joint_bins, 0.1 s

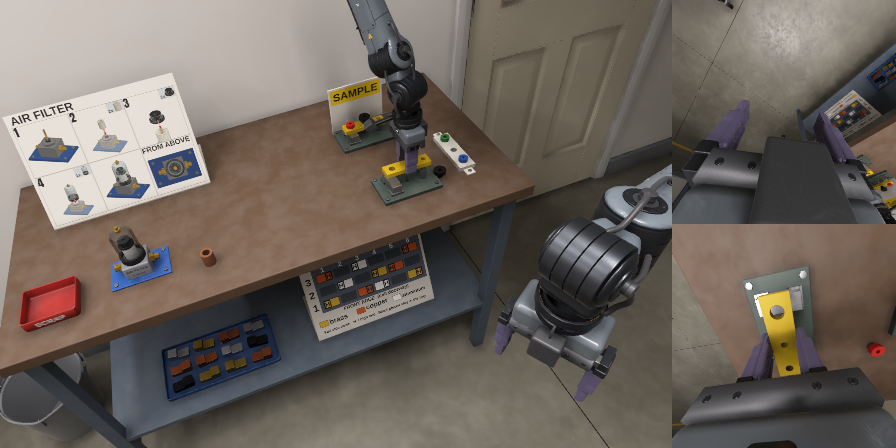R joints -3 65 -85 100 -1 -35 -61, 47 -357 74, 1 1 -100, -51 -86 -1, 34. L joints 11 -2 -14 92 1 -103 12, 483 141 282, 0 0 -100, 0 -100 0, 94. Torso joints 785. Base. Camera 839 172 882, -48 -49 -73, -63 77 -10

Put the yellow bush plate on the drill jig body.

128 126 128 125 128 129 128 0 128 128 128 128 128 128 128 255 128 128 128 128
